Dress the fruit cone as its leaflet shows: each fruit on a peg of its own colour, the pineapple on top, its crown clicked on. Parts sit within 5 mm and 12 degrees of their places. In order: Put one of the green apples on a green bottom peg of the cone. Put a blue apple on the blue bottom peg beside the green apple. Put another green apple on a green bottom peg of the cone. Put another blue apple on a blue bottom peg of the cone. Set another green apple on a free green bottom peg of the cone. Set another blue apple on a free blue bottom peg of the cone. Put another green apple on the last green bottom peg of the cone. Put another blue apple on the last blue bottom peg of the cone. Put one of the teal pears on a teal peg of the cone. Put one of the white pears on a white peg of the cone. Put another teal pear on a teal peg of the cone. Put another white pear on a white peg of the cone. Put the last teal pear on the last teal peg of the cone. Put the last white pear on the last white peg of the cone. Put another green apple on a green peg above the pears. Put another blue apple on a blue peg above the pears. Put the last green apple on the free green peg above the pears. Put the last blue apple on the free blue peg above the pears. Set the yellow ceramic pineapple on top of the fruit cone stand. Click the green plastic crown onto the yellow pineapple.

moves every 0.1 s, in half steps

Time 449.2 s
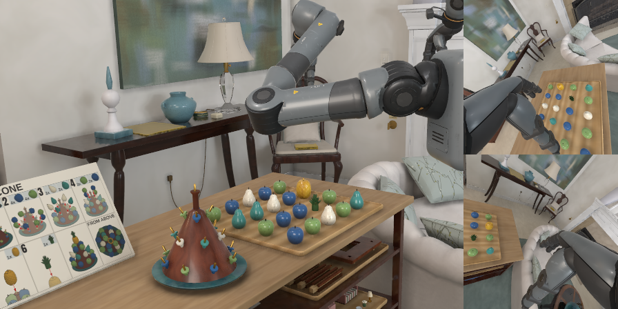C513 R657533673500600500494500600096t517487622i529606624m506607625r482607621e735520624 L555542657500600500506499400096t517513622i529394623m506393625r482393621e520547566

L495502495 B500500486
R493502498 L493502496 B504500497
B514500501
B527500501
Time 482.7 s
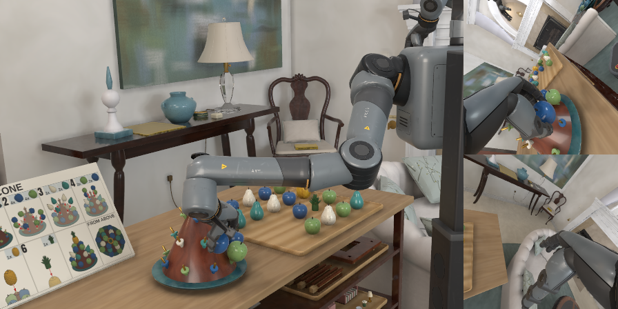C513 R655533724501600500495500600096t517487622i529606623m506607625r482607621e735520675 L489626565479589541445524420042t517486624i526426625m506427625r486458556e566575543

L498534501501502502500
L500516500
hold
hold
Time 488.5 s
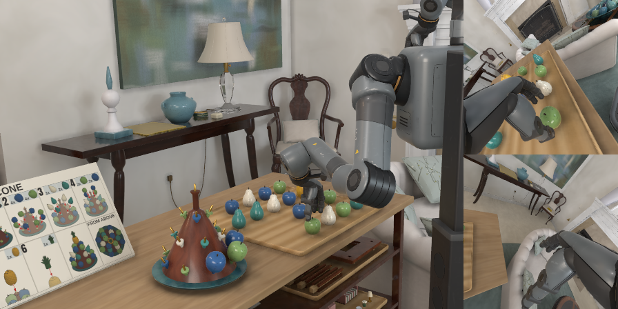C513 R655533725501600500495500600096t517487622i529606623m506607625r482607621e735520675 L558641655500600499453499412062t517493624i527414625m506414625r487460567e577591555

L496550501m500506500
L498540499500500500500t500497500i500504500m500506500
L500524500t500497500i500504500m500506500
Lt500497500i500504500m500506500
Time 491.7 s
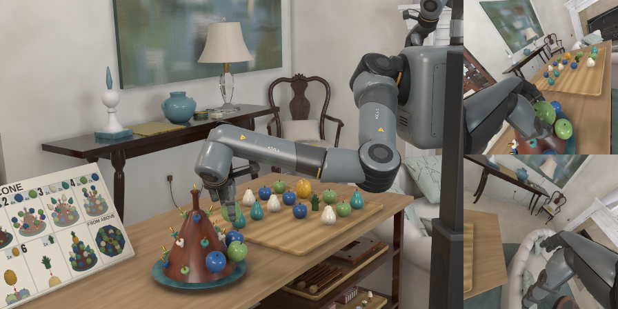C513 R655533724501600500495500600096t517487622i529606623m506607625r482607621e735520675 L494609579515595526519523405042t516487623i526427624m506428625r487458557e575576541

L414476448504480493500
L412488447506478492500
L412504447506474492500
L419536453508472492500
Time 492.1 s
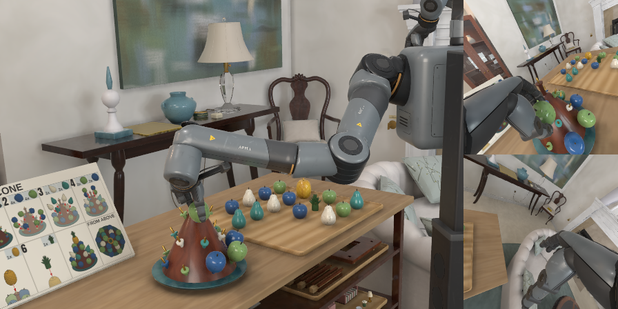C513 R655533724501600500495500600096t517487622i529606623m506607625r482607621e735520675 L474606568516593534536526411042t516487623i526427624m506428625r487458557e558571544

L432566462508470492500
L454590475506472492500
L474598488504476493500
L488582495503482495500
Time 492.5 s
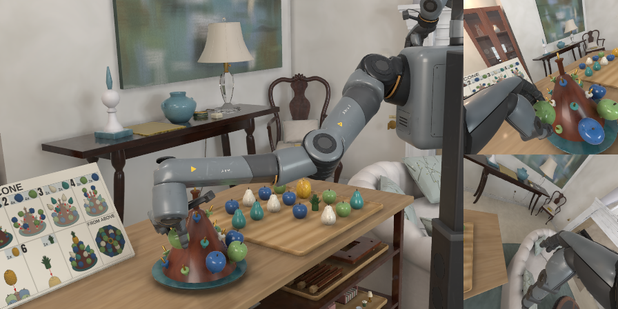C513 R655533724501600500495500600096t517487622i529606623m506607625r482607621e735520675 L464620563515589543553529420042t516487623i526427624m506428625r487458557e547571552

L498558499499488498500
L500532500499494498500
L499516498
L498506499
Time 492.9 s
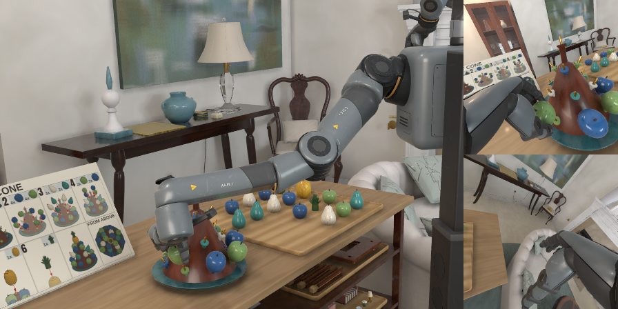C513 R655533724501600500496500600096t517487622i529606623m506607625r482607621e735520675 L464631563515588545560528425042t516487623i526427624m506428625r487458557e545573555

hold
hold
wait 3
L499502498
hold
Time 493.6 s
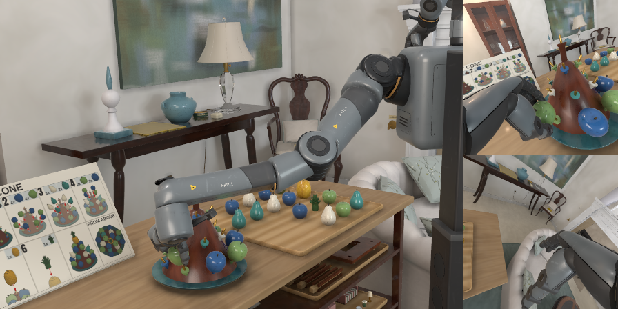C513 R655533725501600500495500600096t517487622i529606623m506607625r482607621e735520675 L464631563515588545560528425042t516487623i526427624m506428625r487458557e545573555

hold
L502516508
L505528517
L505532519
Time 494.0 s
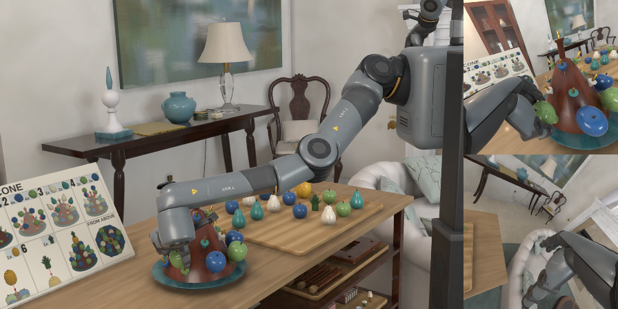C513 R655533724501600500495500600096t517487622i529606623m506607625r482607621e735520675 L464635565515588545560528425042t516487623i526427624m506428625r487458557e546574556

L503530518501500502500
L502526514t502482498i500507499m500510496r500499499
L503522510
L503514503
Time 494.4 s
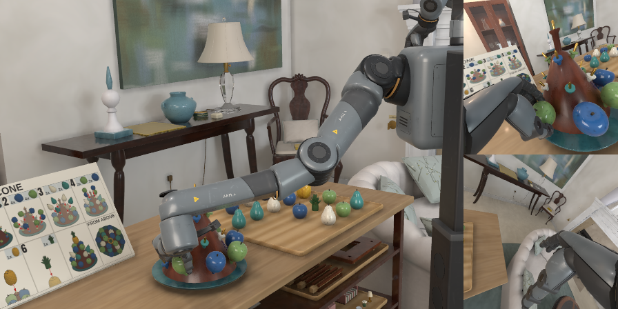C513 R655533725501600500495500600096t517487622i529606623m506607625r482607621e735520675 L465640568514588545560529425043t517487624i526427625m506428624r486457556e546577558

hold
L500502500
hold
hold
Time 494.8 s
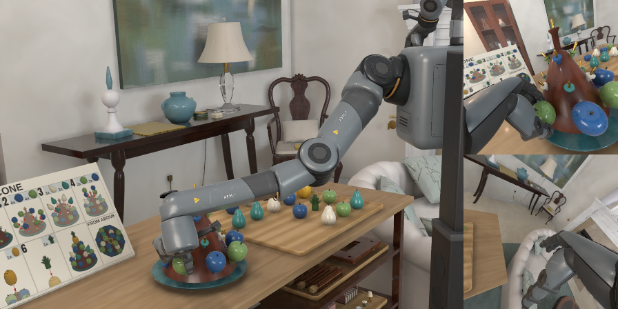C513 R655533725501600500496500600096t517487622i529606623m506607625r482607621e735520675 L465640568514588545560529425043t517487624i526427625m506428624r486457556e546577558

L499502498499498498500t501486499i500505499m500507498
Lt500495500i500502500m500503500
L499502498500498500500t500501500i500499500m500499500
L499500498500496500500t500501500i500499500m500499500
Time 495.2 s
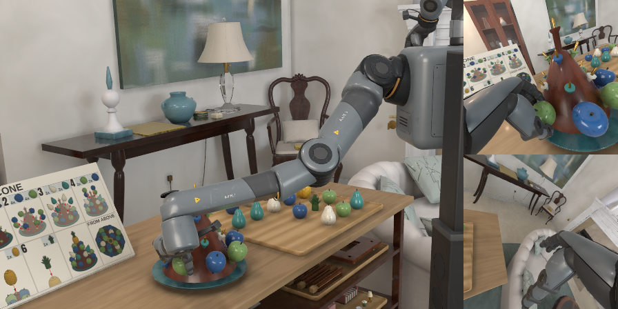C513 R655533725501600500496500600096t517487622i529606623m506607625r482607621e735520675 L465640568514588545561528426046t517489624i526426625m506427625r486457556e547577558

L499500498499496498500t500502500i500498500m500498500
L499498498t500502500i500498500m500498500
L499494496t500505500i501493500m500493500r500501502
L498488492t500506500i501490500m500489500r500502505
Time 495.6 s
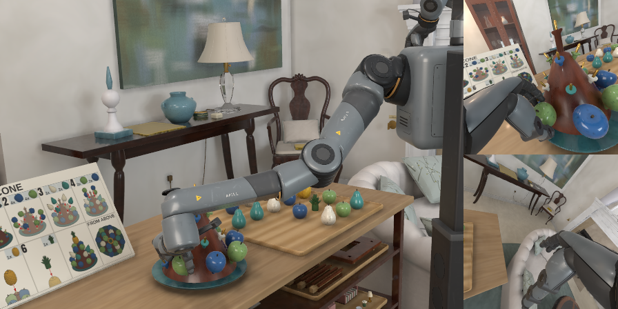C513 R655533725501600500496500600096t517487622i529606623m506607625r482607621e735520675 L465639567514588545562527427054t517492624i526421625m506422625r486457557e548578557

L495478487501504502500t500503500r500503506
L494466483501506504500t500499500r500502506
L496440485499502502500i500498500m500498500r500501505
L497412490496500501500r500500504
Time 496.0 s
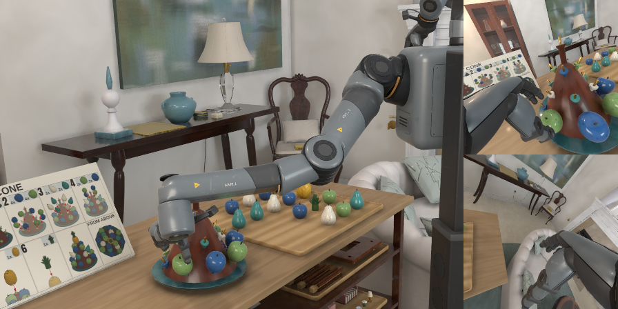C513 R655533725501600500495500600096t517487622i529606623m506607625r482607621e735520675 L464628564513589544560528425062t517493624i527414625m506414625r487460565e549575554

L499398496494498502500
L501396502494496502500e533474458
L499398513492496500500
L495406528492498500500
